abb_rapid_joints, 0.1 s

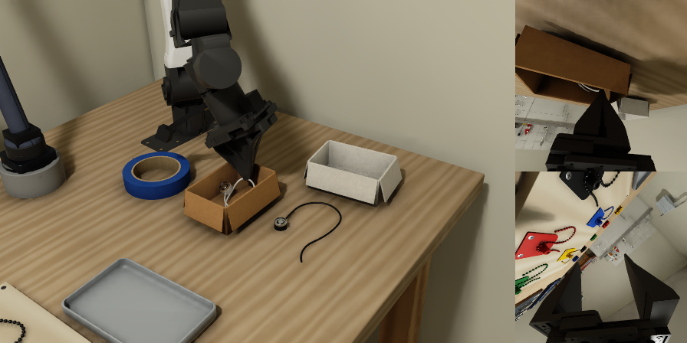R joints -42 -58 161 22 42 10, 277 -318 94, 90 18 -39, 8 82 56, 75. L joints 30 -13 136 34 112 41, 304 201 30, 50 15 -86, -27 96 1, 0. Camera 854 -343 517, -59 61 -53, 74 68 -3
T_ROB_R: MoveAbsJ [-41.8,-57.5,161.0,22.0,42.4,9.8], vmax, fine, tool0;
T_ROB_R: g_MoveTo 75.0;
T_ROB_L: MoveAbsJ [30.2,-13.1,136.2,34.3,112.2,41.1], vmax, fine, tool0;
T_ROB_L: g_MoveTo 0.0;

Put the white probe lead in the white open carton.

T_ROB_L: MoveAbsJ [33.7,-17.3,133.1,38.4,116.8,43.0], vmax, fine, tool0;
